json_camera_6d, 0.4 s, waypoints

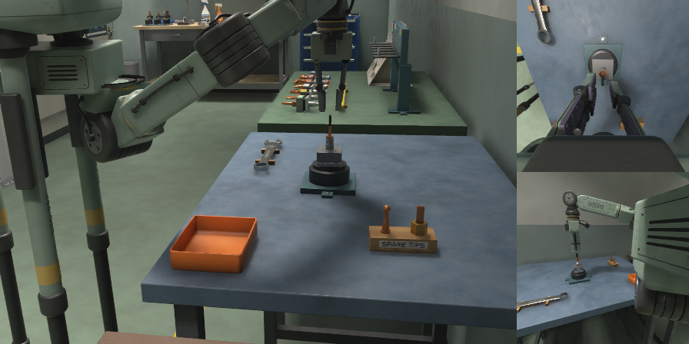R 157 -153 1195, 2 95 32, 98 3 -17, 22. Base. Camera 1292, -2 -95 -32
{"arm": {"position": [0.157, -0.153, 1.195], "rotation": [0.172, -0.319, 0.932, 0.985, 0.034, -0.170], "gripper": 0.022}, "base": [0.000, 0.000, 0.000]}

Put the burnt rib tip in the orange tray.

{"arm": {"position": [0.157, -0.118, 1.205], "rotation": [0.172, -0.321, 0.931, 0.985, 0.033, -0.170], "gripper": 0.022}, "base": [0.000, 0.000, 0.000]}
